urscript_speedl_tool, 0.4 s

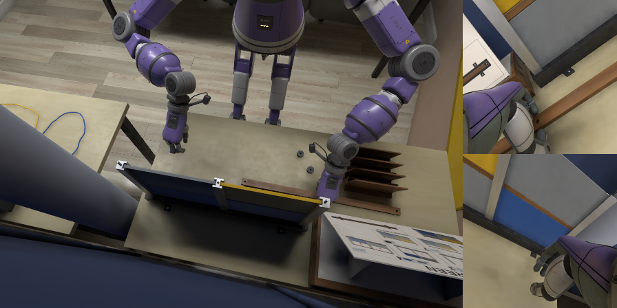R -199 795 404, 0 100 0, -38 0 -93, 19, tips 15 30 124, 24 64 125, 7 64 125, -9 40 66. L 268 907 246, 0 100 0, 21 0 98, 20, tips 17 -23 107, 17 -71 108, 6 -43 74, -10 -40 66. Base. Camera 1657, -4 91 42, 100 4 0

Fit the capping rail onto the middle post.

speedl(in_tool([0.000, 0.000, 0.000, 0.00, 0.00, 0.00]), a=5) # right
rq_move(205) # right
set_thumb([0.000, 0.000, 0.000]) # right
set_index([0.000, 0.000, 0.000]) # right
set_middle([0.000, 0.000, 0.000]) # right
set_ring([0.000, 0.000, 0.000]) # right
speedl(in_tool([-0.001, 0.000, 0.011, -0.01, -0.02, 0.02]), a=5) # left
rq_move(208) # left
set_thumb([0.000, -0.008, 0.000]) # left
set_index([0.001, 0.007, 0.001]) # left
set_middle([0.000, 0.000, 0.000]) # left
set_ring([0.000, 0.000, 0.000]) # left
set_base([0.000, 0.000, 0.000])
